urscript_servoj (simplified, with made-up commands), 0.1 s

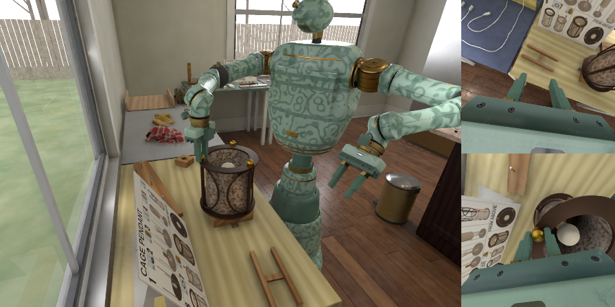R joints 88 9 -89 46 -127 105 84, 598 -110 270, -1 0 -100, -99 -16 1, 25. L joints 68 79 -77 118 -132 53 14, 484 337 284, 59 -22 -78, -35 -94 0, 47. Torso joints 428. Base. Camera 1152 499 698, -68 -58 -45, -66 75 2
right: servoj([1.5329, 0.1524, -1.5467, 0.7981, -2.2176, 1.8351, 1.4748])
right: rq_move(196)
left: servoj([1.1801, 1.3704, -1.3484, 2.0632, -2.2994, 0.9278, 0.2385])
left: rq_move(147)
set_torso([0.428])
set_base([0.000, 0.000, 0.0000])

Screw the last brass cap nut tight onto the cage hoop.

right: servoj([1.5071, 0.1443, -1.4801, 0.7805, -2.2910, 1.8644, 1.9442])
right: rq_move(255)
left: servoj([1.1799, 1.3696, -1.3486, 2.0608, -2.2977, 0.9267, 0.2369])
set_base([0.000, 0.000, -0.0001])
